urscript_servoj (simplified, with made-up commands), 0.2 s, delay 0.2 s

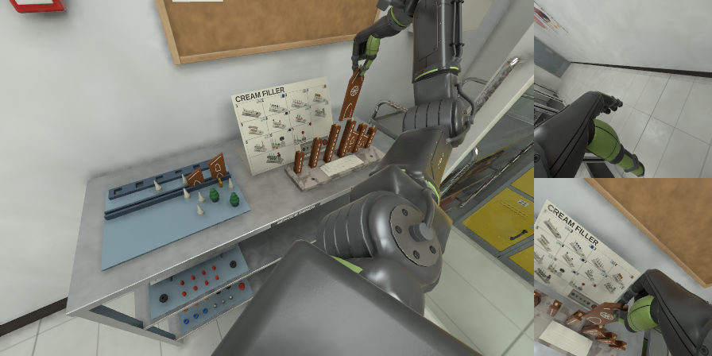R joints 115 96 -60 62 68 -100 -18, 248 -745 358, 0 0 -100, 90 -43 0, 0, tips 15 35 124, 16 54 126, 6 45 63, -10 43 56, -22 41 51. L joints -23 62 70 134 67 -113 38, 269 482 256, 1 1 -100, -85 -53 -1, 96, tips 15 12 123, 21 -106 124, 4 -106 125, -13 -107 122, -28 -104 102. Torso joints 442. Base. Head -52 46. Camera 69 -65 564, 43 -55 -72, -79 -61 0
right: servoj([2.0151, 1.6674, -1.0389, 1.0745, 1.1842, -1.7537, -0.3135])
right: rq_move(255)
right: set_thumb([0.015, 0.035, 0.124])
right: set_index([0.016, 0.054, 0.126])
right: set_middle([0.006, 0.045, 0.063])
right: set_ring([-0.010, 0.043, 0.056])
right: set_little([-0.022, 0.041, 0.051])
left: servoj([-0.4018, 1.0789, 1.2266, 2.3448, 1.1690, -1.9772, 0.6553])
left: rq_move(0)
left: set_thumb([0.015, 0.012, 0.123])
left: set_index([0.021, -0.106, 0.124])
left: set_middle([0.004, -0.106, 0.125])
left: set_ring([-0.013, -0.107, 0.122])
left: set_little([-0.028, -0.104, 0.102])
set_torso([0.442])
set_base([0.000, 0.000, 0.0000])
set_head([-0.9132, 0.7981])

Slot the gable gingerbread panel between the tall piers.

right: servoj([2.0017, 1.6964, -1.0661, 1.1100, 1.2097, -1.7197, -0.2825])
right: set_thumb([0.016, 0.044, 0.122])
right: set_index([0.018, 0.045, 0.122])
right: set_middle([0.006, 0.045, 0.062])
right: set_little([-0.021, 0.040, 0.052])
